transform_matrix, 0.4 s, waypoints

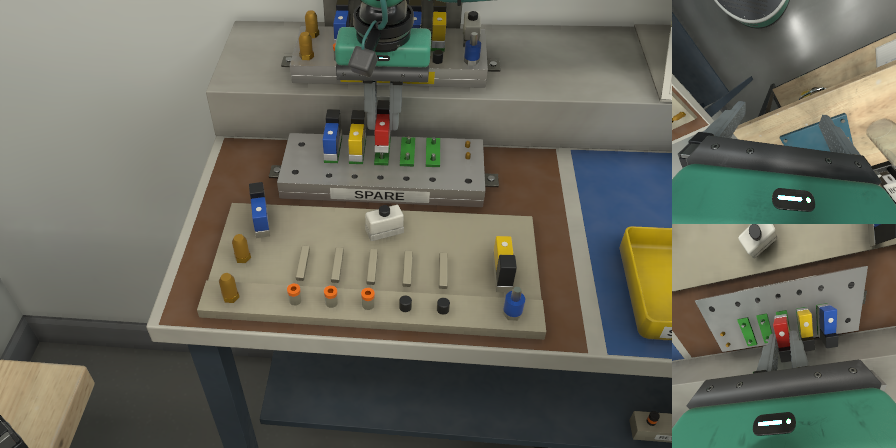R 688 -319 72, 0 0 -100, 82 57 0, 17. L 497 315 220, 0 0 -100, 0 100 0, 110. Base. Camera 226 255 636, 49 -50 -72, -75 -66 -5
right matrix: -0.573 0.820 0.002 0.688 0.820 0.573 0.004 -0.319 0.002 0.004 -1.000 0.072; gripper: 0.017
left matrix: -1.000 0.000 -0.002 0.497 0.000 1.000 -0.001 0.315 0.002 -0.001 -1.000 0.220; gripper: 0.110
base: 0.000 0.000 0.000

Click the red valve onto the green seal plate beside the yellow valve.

right matrix: -0.573 0.820 0.002 0.689 0.820 0.573 0.003 -0.319 0.002 0.003 -1.000 0.064; gripper: 0.000
left matrix: -1.000 0.000 -0.001 0.497 0.000 1.000 -0.001 0.315 0.001 -0.001 -1.000 0.220
